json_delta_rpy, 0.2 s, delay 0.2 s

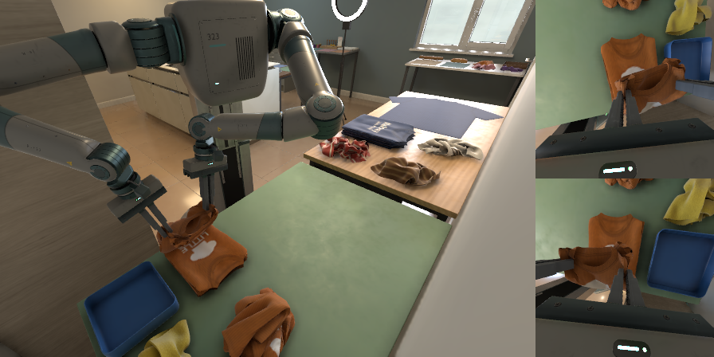R 334 -364 173, 2 22 -97, 26 -94 -21, 7. L 294 -219 173, 13 -18 -98, 26 -94 21, 7. Base. Camera 931 -342 699, -72 40 -57, 51 86 -4

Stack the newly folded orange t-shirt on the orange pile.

{"right": {"position": {"x": 9.9, "y": 3.4, "z": -8.7}}, "left": {"position": {"x": 9.7, "y": 2.9, "z": -8.6}, "grip": 0.03}}
